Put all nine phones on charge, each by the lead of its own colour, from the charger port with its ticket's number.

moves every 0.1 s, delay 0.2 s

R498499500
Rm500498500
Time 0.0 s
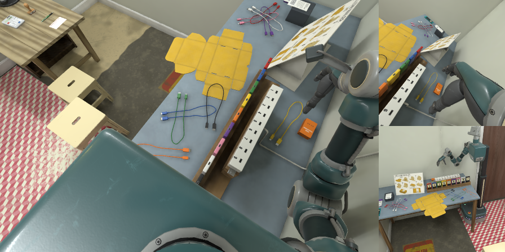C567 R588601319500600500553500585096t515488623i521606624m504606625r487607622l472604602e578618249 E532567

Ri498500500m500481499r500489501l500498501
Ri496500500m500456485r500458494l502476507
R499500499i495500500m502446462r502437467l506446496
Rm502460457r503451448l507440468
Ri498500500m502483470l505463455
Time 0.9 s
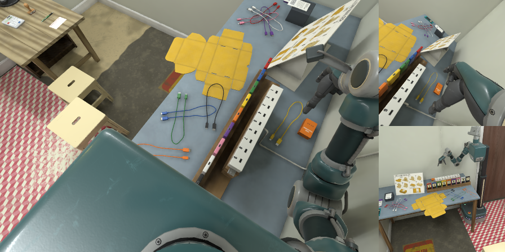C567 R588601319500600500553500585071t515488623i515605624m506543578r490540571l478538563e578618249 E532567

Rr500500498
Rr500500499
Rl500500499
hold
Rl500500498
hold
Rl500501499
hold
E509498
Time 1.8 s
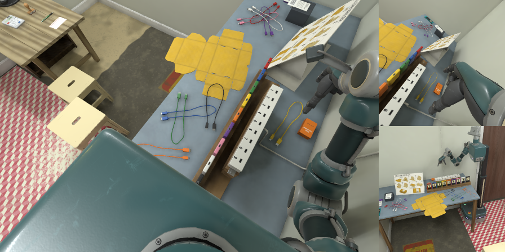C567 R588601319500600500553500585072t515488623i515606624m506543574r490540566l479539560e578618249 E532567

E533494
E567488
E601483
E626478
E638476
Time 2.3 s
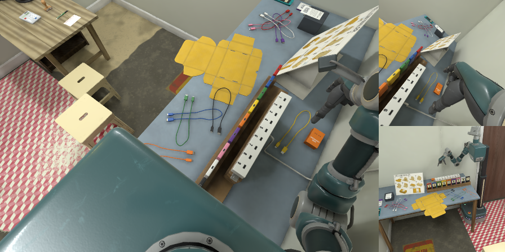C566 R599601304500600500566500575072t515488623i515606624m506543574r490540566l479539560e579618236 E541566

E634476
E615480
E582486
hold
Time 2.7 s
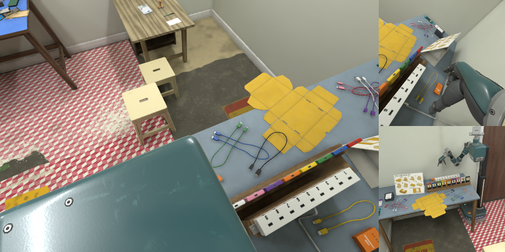C560 R620603242500600500596500529072t515488623i515606624m506543574r490540566l479539560e567619195 E573560

hold
hold
hold
hold
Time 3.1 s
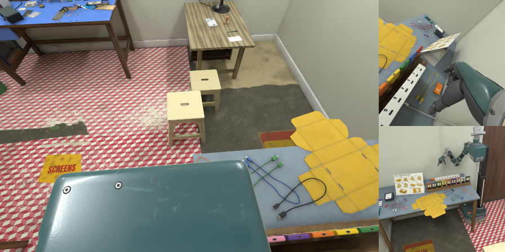C558 R619603216500600500600500508072t515488623i515606624m506543574r490540566l479539560e557620182 E586558

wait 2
B499501500
B497505500
B493510500
B489517500
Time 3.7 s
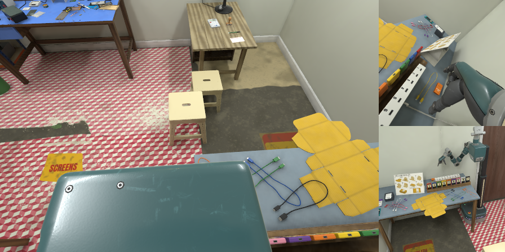C558 R619604216499600500600501508072t515488623i515606624m506543574r490540566l479539560e556620182 E586558

B485523500
B482529499
B478534499
B475539499
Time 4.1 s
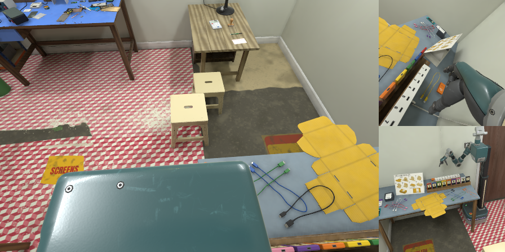C558 R619603216500600500600500508072t515488623i515606624m506543574r490540566l479539560e556620182 E586558

B472544500
B469548500
B467551499
B465555499
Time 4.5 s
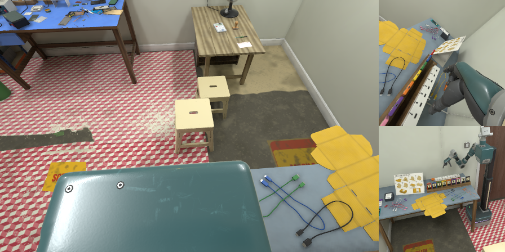C558 R619603216500600500600500508072t515488623i515606624m506543574r490540566l479539560e558620180 E586558

B463558499
B461560499
B460561499
B459563499
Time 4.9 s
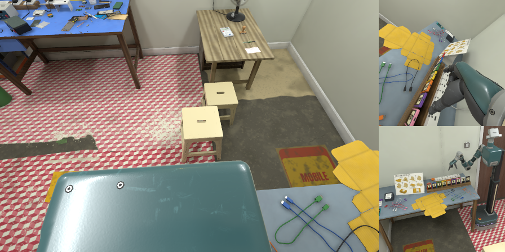C558 R619603216500600500600500508072t515488623i515606624m506543574r490540566l479539560e556620182 E586558

B459564500
B459564499
B459563499
B460562499
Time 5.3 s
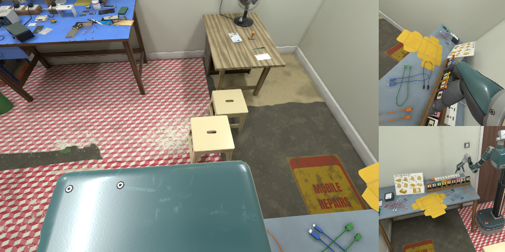C558 R619603215500600500600500508072t515488623i515606624m506543574r490540566l479539560e557620181 E586558

B461560499
B463558499
B465555499
B467551500
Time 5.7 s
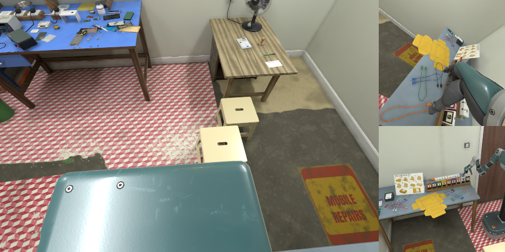C558 R619603215500600500600500508072t515488623i515606624m506543574r490540566l479539560e559620178 E586558

B469548500
B472544499
B475539499
B478534499
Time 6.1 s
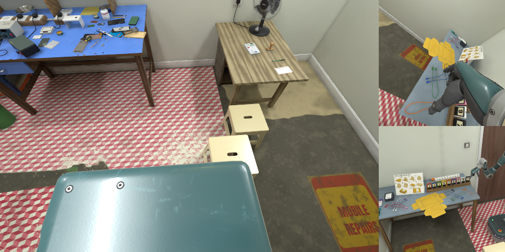C558 R619603215500600500600500508072t515488623i515606624m506543574r490540566l479539560e557620181 E586558

B481528500
B485523500
B489517500
B493511500
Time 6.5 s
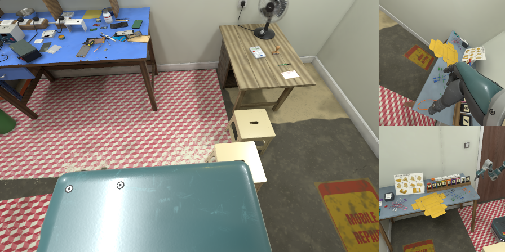C558 R619603215500600500600500508072t515488623i515606624m506543574r490540566l479539560e557620181 E586558

B497505500
hold
hold
hold
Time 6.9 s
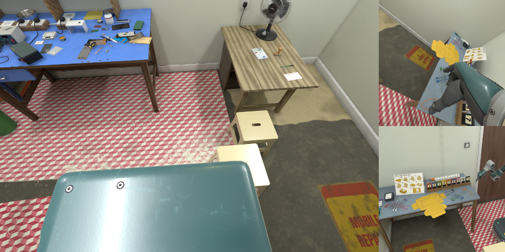C558 R620603215500600500600500508072t515488623i515606624m506543574r490540566l479539560e557620181 E586558

hold
hold
hold
hold
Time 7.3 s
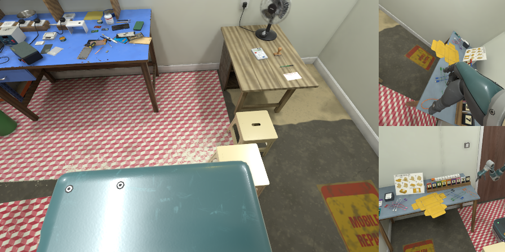C558 R619603215500600500600500508072t515488623i515606624m506543574r490540566l479539560e557620181 E586558

hold
E496500
E482501
E457502
E427504
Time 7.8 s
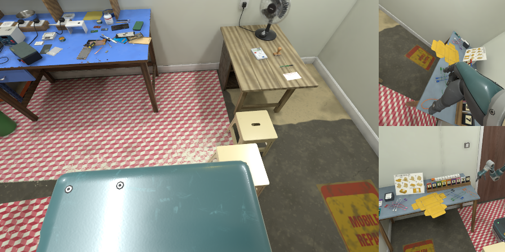C558 R619603217500600500600500510072t515488623i515606624m506543574r490540566l479539560e558620182 E585558

E396506
E370508
E349509
E335510
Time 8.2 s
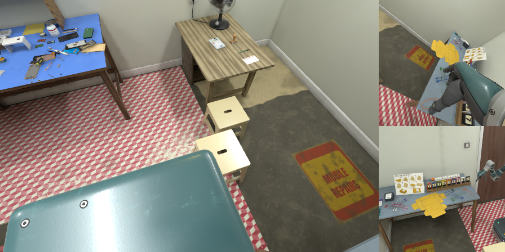C559 R618603261500600500589500545072t515488623i515606624m506543574r490540566l479539560e573620206 E564559

E328510
E329510
E338510
E355509
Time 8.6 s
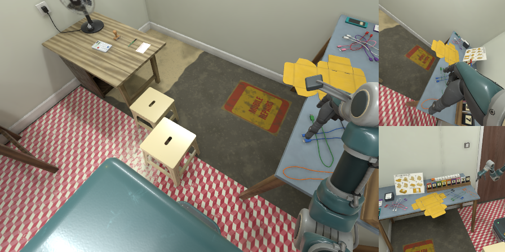C562 R574602330500600500539500592072t515488623i515606624m506543574r490540566l479539560e575619259 E523562

E378507
E407505
E440504
hold
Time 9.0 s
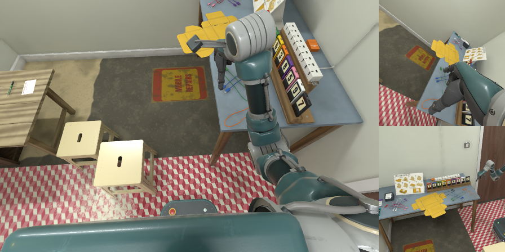C564 R513602354500600500484500599072t515488623i515606624m506543574r490540566l479539560e552618294 E491564

hold
hold
hold
hold
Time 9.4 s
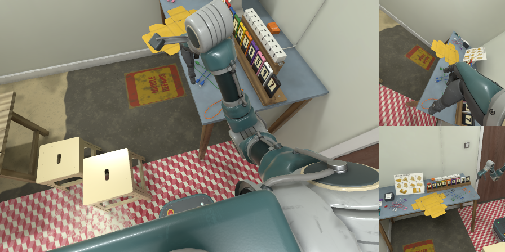C564 R500602354500600500474500596072t515488623i515606624m506543574r490540566l479539560e545618299 E485564

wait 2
Rt507504502i500503499m500500502
Rt537527501i503513494m500501517r500499508l500500501
Rt557557487i507528484m498533547r498512538l499501517
Rt549581467i509532477m497586541r494557553l491525541
Rt509586453i508523482m499604506r493600522l481569533
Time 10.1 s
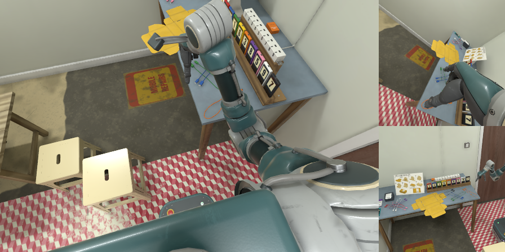C564 R500602354500600500474500596054t553514623i518618618m505547598r490539581l478538565e545618299 E485564

Rt482562464m501574479r495589491l480580504
Ri502505495r498547478l487553485
Rt489509496i501503496m501508492l499520486
Rt494503499i501503496r500504496l502506494
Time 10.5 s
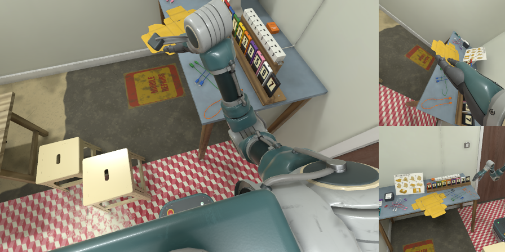C564 R500602354500600500474500596031t565598577i526640601m504649606r483637605l459612595e545618299 E485564

Rm500501499 B501499503
Rl500502498 B504498510
Rl500502498 B507496520
B511494530
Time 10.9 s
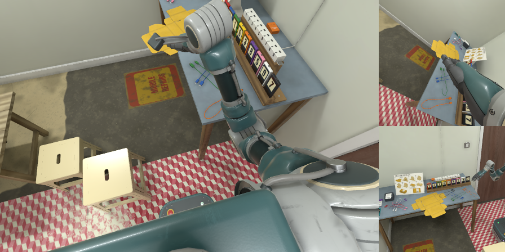C564 R500602354500600500474500596028t555604575i527641600m504653602r483644598l460622587e545618300 E485564

Rl500501498 B515492540
Rl500501498 B519491549
B522490558
Rl499501498 B524488565
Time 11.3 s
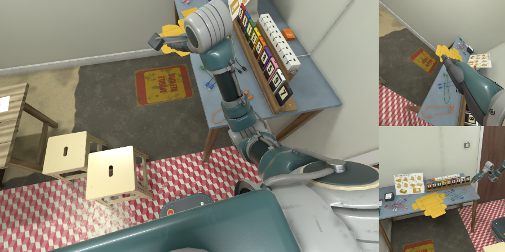C564 R500602355500600500474500596028t555604575i527641600m504653602r483645598l461622586e545618300 E485564

B526487571
B528486575
Rl500502498 B530486579
B531486582
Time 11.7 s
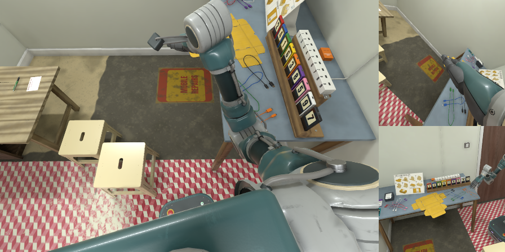C564 R500602354500600500474500596028t555604575i527641600m504653602r483645598l460621588e545618299 E485564

Rl500502497 B532486584
B532486584
B531486583
B530486581
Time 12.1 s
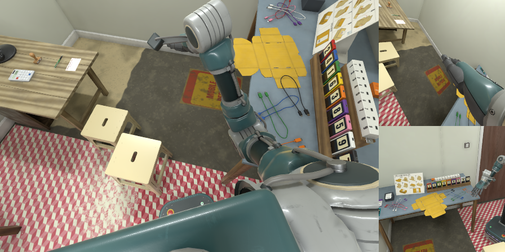C564 R500602354500600500474501596028t555604575i527641600m504653602r483645598l460622587e545618299 E485564

B529486577
Rl500502498 B527487572
B524488566
Rl499502497 B522490559
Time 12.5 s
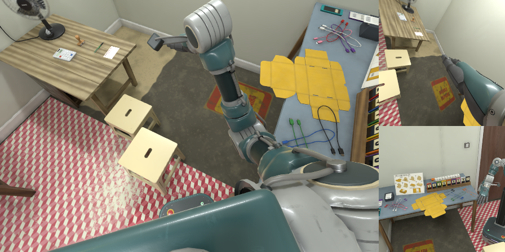C564 R500602354500600500474501596028t555604575i527641600m504653602r483645598l461621587e545618299 E485564

B519491551
B516492542
B512494533
Rl500502498 B508496523
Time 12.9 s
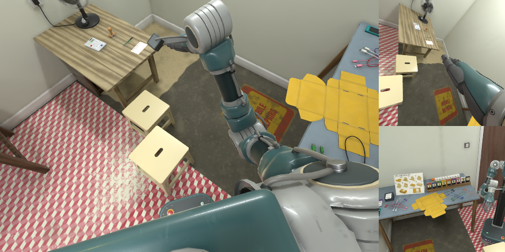C564 R500602354500600500474501596028t555604575i527641600m504653602r483645598l460621587e546618299 E485564

B504497513
Rl500502497
hold
hold
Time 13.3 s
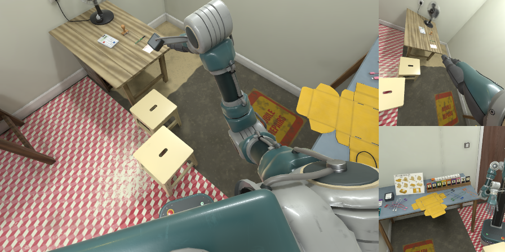C564 R500602354500600500474501596028t555604575i527641600m504653602r483645598l460623586e546618299 E485564

hold
Rl499502498
hold
Rl499502497
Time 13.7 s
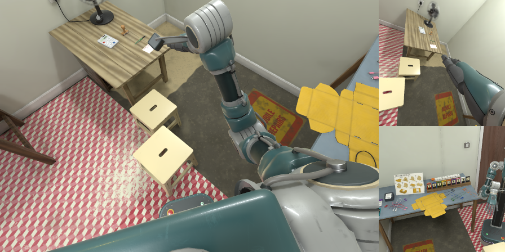C564 R500602354500600500474500596028t555604575i527641600m504653602r483645598l461622587e546618299 E485564

Rl500502498
Rl500500499
Rl500499501
hold
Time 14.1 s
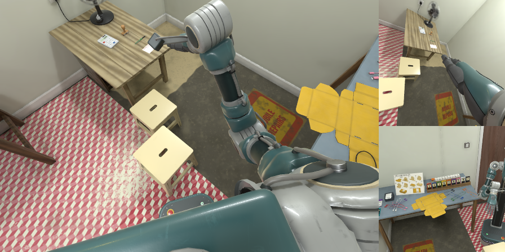C564 R500602354500600500474500596028t555604575i527641600m504653602r483645598l460623585e545618299 E485564

R501497502501500500500
R504491510503502501500e498497504
R510482522506504502500e495494508
R518473535509506502500e492491513
R528464545513507502500e491487517
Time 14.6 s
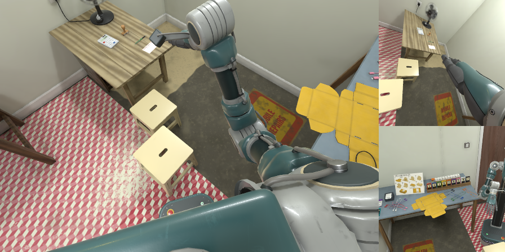C564 R502600357499600502475498597028t555604575i527641600m504653602r483645598l460623585e545618300 E485564

R539456552515509502500e489483520
R550450555516512502500e487479522
R560448554516513501500e485475524
R569450550516514500500e484473524
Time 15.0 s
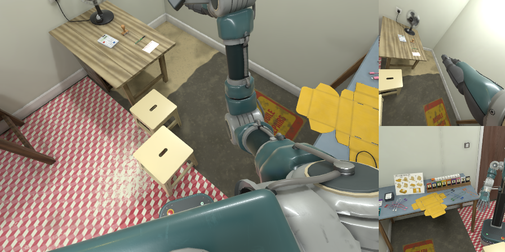C564 R518581381497597523489477597028t555604575i527641600m504653602r483645598l460623585e540610309 E485564

R576455545514515499500e483470523
R579463538511515498500e483468522
R577473531508513497500e483466521
R570484525506512497500e483467518
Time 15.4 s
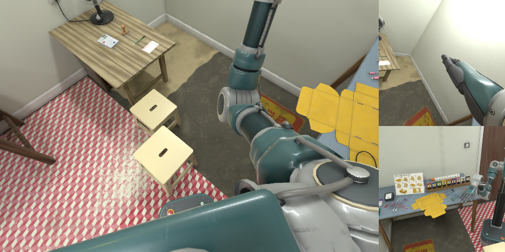C564 R548563401503592540508460591028t555604575i527641600m504653602r483645598l460623585e533597319 E485564

R561494520503510497500e485466516
R550502516500507496500e487468513
R538507513499505496500e488470511
R526509512498503496500e489474508
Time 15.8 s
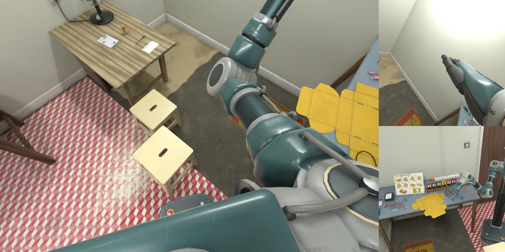C564 R574560411511590542519456588028t555604575i527641600m504653602r483645598l460623585e526583325 E485564

R517510510498501496500e491477506
R510508508498500496500e494482504
R505506505e496487503
R502503502e499493502
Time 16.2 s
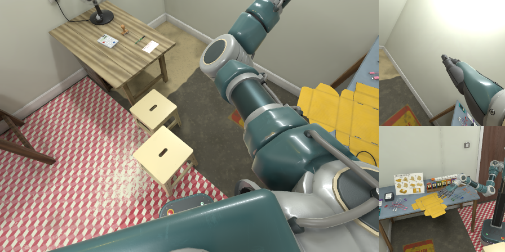C564 R583563416515591540519458589028t555604575i527641600m504653602r483645598l460623585e523575328 E485564

R500501500500500499500e501498501
Re502499501
R499498498
hold
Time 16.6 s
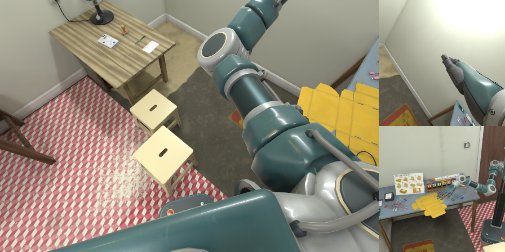C564 R584565418517591539518459589028t555604575i527641600m504653602r483645598l460623585e521571328 E485564

hold
R499499498
R499499497
R498498496
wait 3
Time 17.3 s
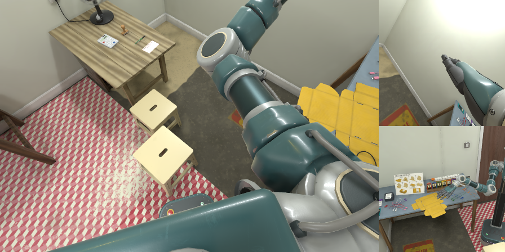C564 R584565417517591539518458589028t555604575i527641600m504653602r483645598l460623585e521571328 E485564

hold
R499500498
R499503498e503503501
R499506498e503507501
R499510499e503510501
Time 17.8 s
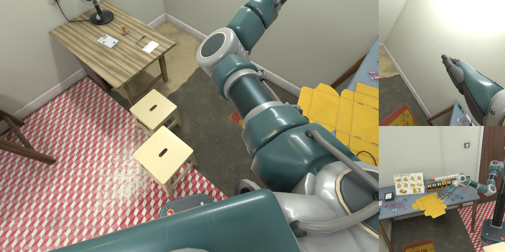C564 R584565417517591539518458589028t555604575i527641600m504653602r483645598l460623585e520572328 E485564

R499513499e502513501
R499516498e502517501
R499519498e502520501
R499521498e503522501
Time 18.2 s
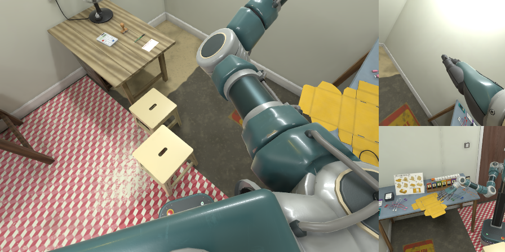C564 R584565417517591539518458589028t555604575i527641600m504653602r483645598l460623585e520572328 E485564

R499525498e502524500
R499526498e502525500
R499525498e502524500
R499521498e503522501
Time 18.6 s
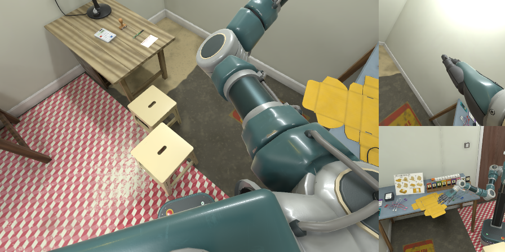C564 R584566417517591539518458589028t555604575i527641600m504653602r483645598l460623585e520572328 E485564

R499521498e502521501
R499521499e502521501
R499521499e503522501
R499521498e503522501
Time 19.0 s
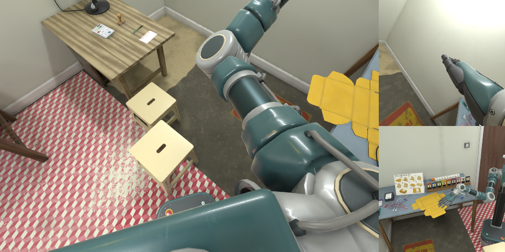C564 R584567417517591539518458589028t555604575i527641600m504653602r483645598l460623585e520573328 E485564

R499520498e502521501
R499521498e502521501
R499520499e503521501
R499520499e503521501
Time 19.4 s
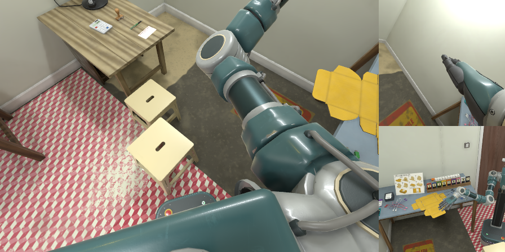C564 R584566417517591539518458589028t555604575i527641600m504653602r483645598l460623585e520572328 E485564

R500521498e502521501
R500523498e502523500
R499520498e502521501
R499520499e502521501
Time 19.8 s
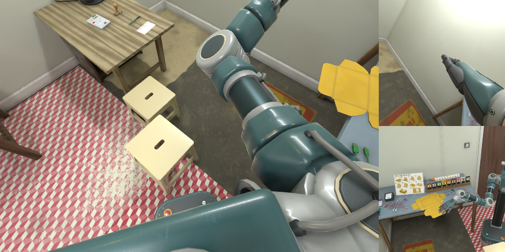C564 R584567417517591539518458589028t555604575i527641600m504653602r483645598l460623585e520573328 E485564

R499522499e502522501
R499522499e502523500
R499520498e502521500
R499517498e502519501
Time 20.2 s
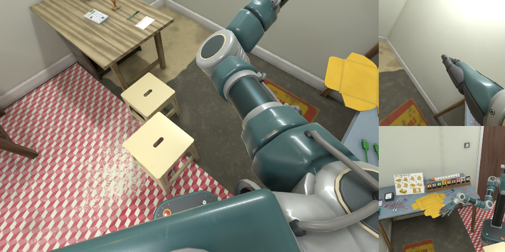C564 R584567417517591539518458589028t555604575i527641600m504653602r483645598l460623585e521573328 E485564

R499519498e502520501
R499520499e502521501
R499522499e502522501
R499522498e502523501
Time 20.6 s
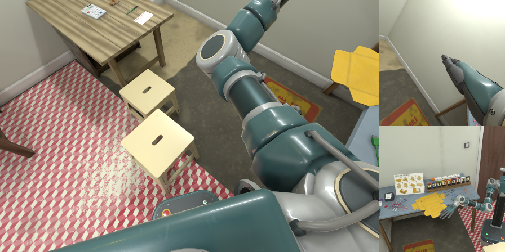C564 R584566417517591539518458589028t555604575i527641600m504653602r483645598l460623585e521572328 E485564

R499522498e502523501
R499523499e502523500
R499519499e502520501
R500520499e502521501
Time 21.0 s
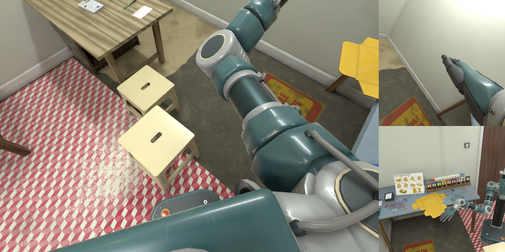C564 R584566417517591539518458589028t555604575i527641600m504653602r483645598l460623585e520571328 E485564

R500521498e502522501
R499523498e502523500
R499520499e502521500
R499517499e502519501
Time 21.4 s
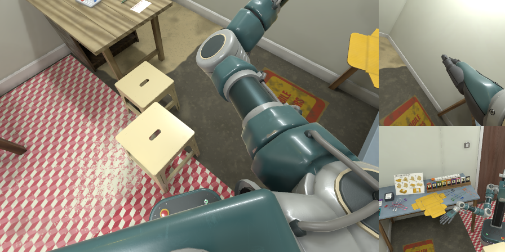C564 R584567417517591539518458589028t555604575i527641600m504653602r483645598l460623585e521573328 E485564

R499519499e502521501
R499521498e502522501
R499522499e502523500
R500520499e502521501
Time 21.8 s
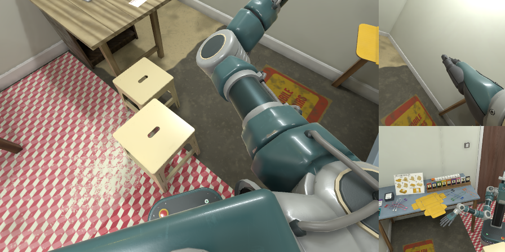C564 R584566417517591539518458589028t555604575i527641600m504653602r483645598l460623585e521572328 E485564

R500517499e502519501
R500514498e502516502
R499510498e502512501
R499507499e502508501
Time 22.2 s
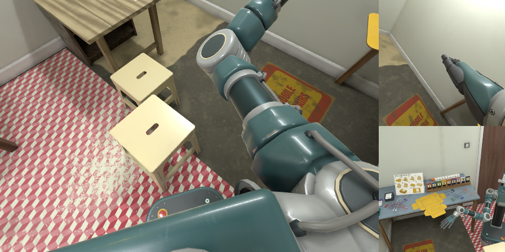C564 R584565417517591539518458589028t555604575i527641600m504653602r483645598l460623585e521572329 E485564

Re502504501
hold
hold
hold
